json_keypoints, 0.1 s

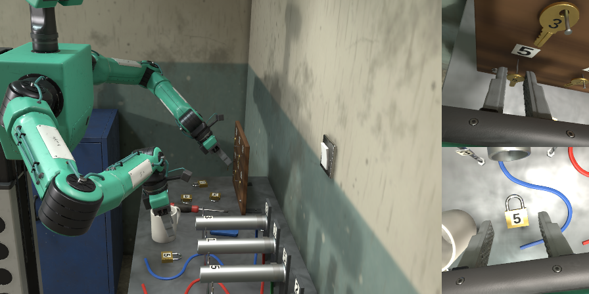R 431 -227 931, 28 4 -96, 14 -99 0, 54. L 612 274 929, 68 -5 -73, 8 -99 13, 21. Base. Camera 523 -1419 1622, 3 94 -35, 100 -2 4
{"right": {"points": [397.3, -231.9, 1045.7, 425.9, -190.4, 930.6, 436.1, -263.8, 930.6]}, "left": {"points": [529.9, 279.6, 1016.5, 613.6, 254.0, 931.9, 610.5, 294.2, 926.4]}, "base": [0.0, 0.0, 0.000]}

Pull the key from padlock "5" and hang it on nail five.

{"right": {"points": [397.3, -231.7, 1045.8, 425.8, -190.2, 930.7, 436.0, -263.7, 930.7]}, "left": {"points": [530.9, 279.0, 1017.1, 613.8, 263.7, 931.1, 612.2, 283.4, 928.4]}}
